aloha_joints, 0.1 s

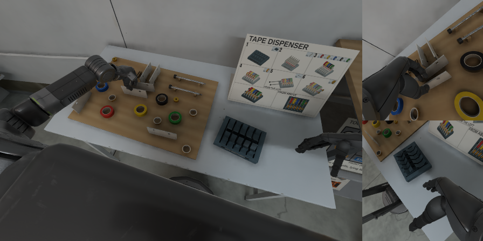R joints 48 70 -64 84 112 -79 -10, 332 -357 140, -71 27 -66, 68 53 -51, 96, tips 15 -12 123, 21 106 124, 4 106 125, -13 107 122, -28 104 102. L joints 13 58 -24 98 41 -53 29, 465 406 87, 0 0 -100, -100 -7 0, 16, tips 15 -31 124, 24 -63 125, 6 -62 126, -10 -41 66, -21 -39 59. Torso joints 349. Base. Head 19 61. Camera 57 21 673, 45 16 -88, 32 -95 0
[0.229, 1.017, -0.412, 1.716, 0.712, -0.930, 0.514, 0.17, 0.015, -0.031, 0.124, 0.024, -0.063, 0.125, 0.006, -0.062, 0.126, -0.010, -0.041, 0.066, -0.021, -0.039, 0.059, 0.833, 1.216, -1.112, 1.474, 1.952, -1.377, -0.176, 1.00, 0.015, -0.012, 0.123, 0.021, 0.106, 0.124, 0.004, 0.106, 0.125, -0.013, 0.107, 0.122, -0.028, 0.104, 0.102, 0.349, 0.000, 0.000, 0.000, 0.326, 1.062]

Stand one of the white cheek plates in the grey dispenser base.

[0.216, 0.989, -0.424, 1.673, 0.686, -0.889, 0.503, 0.09, 0.015, -0.035, 0.124, 0.024, -0.058, 0.125, 0.006, -0.058, 0.126, -0.010, -0.041, 0.066, -0.021, -0.039, 0.059, 0.833, 1.216, -1.112, 1.474, 1.952, -1.377, -0.176, 1.00, 0.015, -0.012, 0.123, 0.021, 0.106, 0.124, 0.004, 0.106, 0.125, -0.013, 0.107, 0.122, -0.028, 0.104, 0.102, 0.349, 0.000, 0.000, 0.000, 0.326, 1.061]
